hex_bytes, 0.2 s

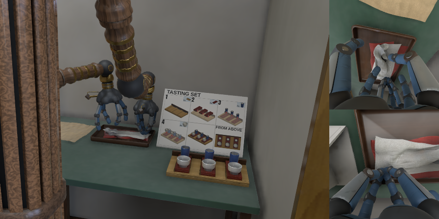R -68 589 1564, 0 100 0, -57 0 82, 0, tips 0 -8 179, 11 0 180, 0 7 181, -11 -1 180. L -239 539 1543, 14 99 -2, -72 12 68, 40, tips 0 30 179, 88 0 183, 0 -30 179, -88 0 183. Base. Camera 617, 2 28 96, 100 -6 0

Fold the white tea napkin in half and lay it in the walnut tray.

800800800800800800FFF800800800800800800800800800800800800800800800800800800DD880079B8008648007E68008588007A98007E6800800800
